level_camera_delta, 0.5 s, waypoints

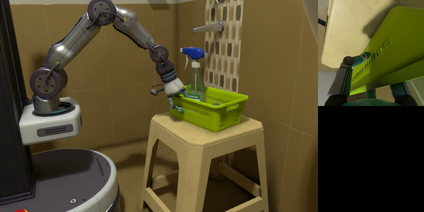R 83 314 942, 38 92 4, 75 -34 57, 0, tips 0 -8 122, 3 2 122, -4 2 122. Camera 785, -1 30 95, 100 3 0

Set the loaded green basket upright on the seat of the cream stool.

R500500500500500499540t500474500i526514500m475514500
